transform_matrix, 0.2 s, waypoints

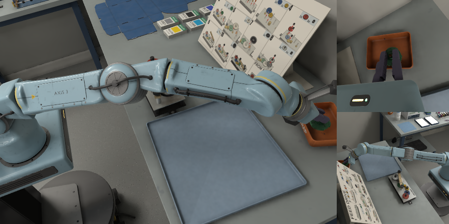R 846 -393 67, 78 -23 -59, -29 -96 -1, 12. Base. Camera 396 -674 589, 16 67 -73, 92 -36 -12
matrix: 0.558 -0.286 0.779 0.846 -0.177 -0.958 -0.226 -0.393 0.811 -0.012 -0.585 0.067; gripper: 0.012
base: 0.000 0.000 0.000

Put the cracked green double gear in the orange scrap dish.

matrix: 0.558 -0.285 0.779 0.846 -0.175 -0.958 -0.225 -0.393 0.811 -0.011 -0.585 0.067; gripper: 0.003
